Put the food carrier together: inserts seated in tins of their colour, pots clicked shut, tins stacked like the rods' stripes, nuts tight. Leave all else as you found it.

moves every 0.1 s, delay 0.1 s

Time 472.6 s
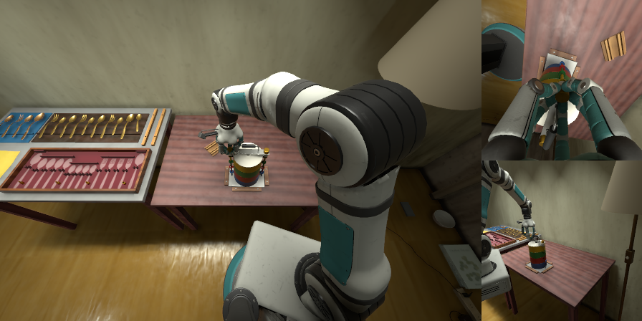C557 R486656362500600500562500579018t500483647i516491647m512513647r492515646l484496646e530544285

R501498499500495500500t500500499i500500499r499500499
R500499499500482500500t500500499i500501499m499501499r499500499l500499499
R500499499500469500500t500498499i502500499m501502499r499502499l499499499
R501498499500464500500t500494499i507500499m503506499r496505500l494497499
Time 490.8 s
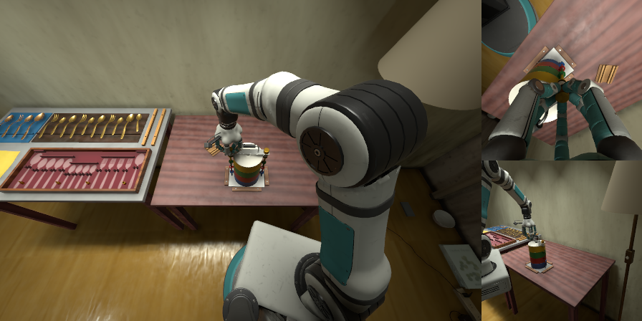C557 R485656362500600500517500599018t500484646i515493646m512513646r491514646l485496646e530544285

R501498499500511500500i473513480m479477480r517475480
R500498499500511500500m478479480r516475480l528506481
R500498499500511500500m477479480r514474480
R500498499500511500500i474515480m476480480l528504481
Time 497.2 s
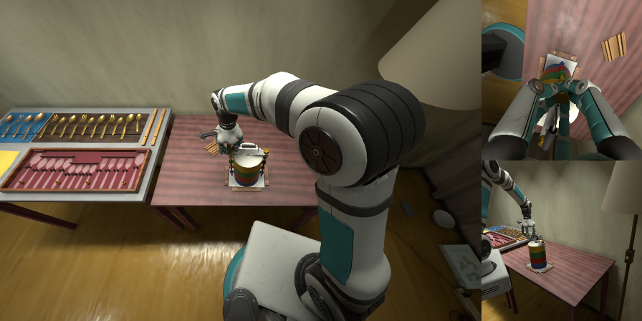C557 R485657362500600500561500579017t500484646i513491646m513510645r494515645l484497645e530544285

Rt501521487
Rt501521486i479525479r502469480l531489480
Rt501521486m473488482
R501496498t501521486
Rt501513493i485515488m485489490r504480489l521497489
R501495498t500502499i498503499m497498499r500496499l504499499
Rt500499500i501500500m500501500r499500500l500499500
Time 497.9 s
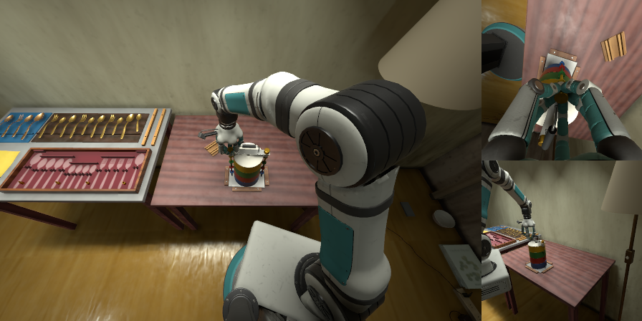C557 R486656362500600500561500579017t500484646i513492646m511512646r492515646l483496646e530544284

R501496498501500501500r499500500l500499500
R501497499500492500500t500500499i500501499m499501499l500499499
R501498499500477500500t500500499i500501499m499501499r499500499l500499499
R501499499500466500500t500497499i502500498m501503499r498502499l497498499
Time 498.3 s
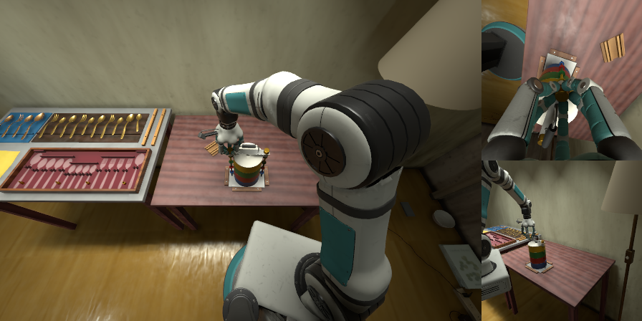C557 R486656362500600500553500585022t500481647i517491647m513514647r491517646l481495647e530544284

R501499499500464500500t500494499i507500498m503506499r495505499l493497499
R501499499500470500500t500493500i508500499m503506500r495504500l494498500
R501499498500484500500t500496501i506501501m501504501r496502501l497499501
Rt500499501
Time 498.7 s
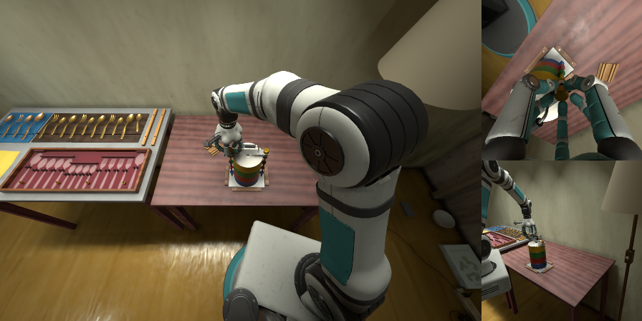C557 R486656362500600500508500600034t500475646i523491645m515519646r486520646l476493646e530544284

Ri500501501
R500499499500500500500
hold
R501499499500499500500t500503500i498501500m498498500r501498500l503500500
R501499498500495500500t500506500i495501500m497496500r503496500l505501500
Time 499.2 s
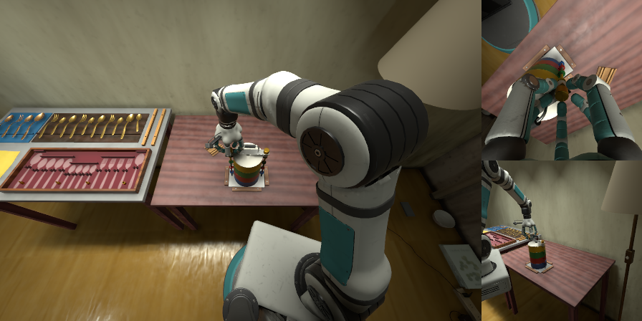C557 R485656362500600500506500600034t500475647i524492647m515520647r485520646l476493647e530544284

R501500498500493500500m497496500
Rt500506500i495501500m497496500r503496500l505502500
Rt500506500i495502500m497496500r503496500l505502500
Rt500506500i495502500m497495500r503496500l505502500
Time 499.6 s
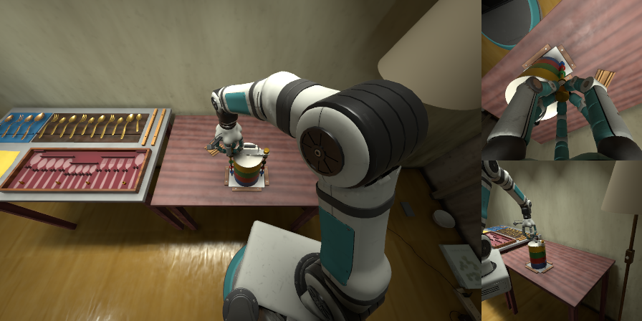C557 R486656362500600500500500600023t500481647i519494647m512516647r488516647l481494647e530544284

R501498499500502500500t500500499i499501500m500499500r502498500l505502500
R501499499500506500500t500508496i491503495m494491494r506492495l509503495
R501499499501509500500t500516490i480507487m487482486r512483487l519506487
R500499499501511500500t500523486i471510479m481475479r517476480l528508479
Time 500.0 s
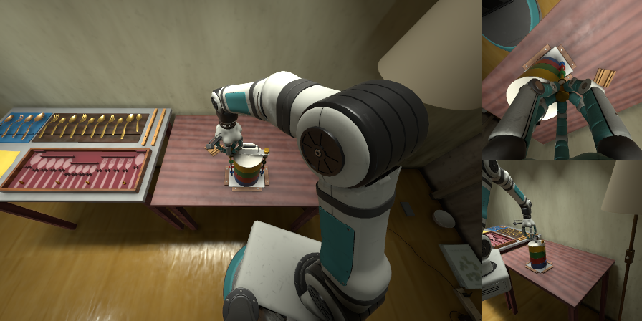C557 R486656362500600500506500600020t500483647i517494647m511515647r490515647l484495647e530544284

R500498499500511500500m481476479
R500497499500511501500i473511480r515477481l527506481
R501497499500511501500i474512481l527504481
R501497499500511500500i475514481m480478480r514476481l527503481
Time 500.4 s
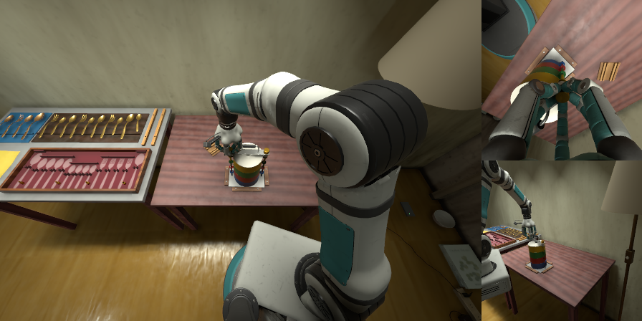C557 R486656362500600500522500597018t500485646i515492646m512513646r492515646l485498646e530544284

R500497499500512500500
R500497499500512500500i475516481m478479480r511475482l527501482
R500497499500511500500
R500497499501511500500i475517480m476481479r509473481l527500482
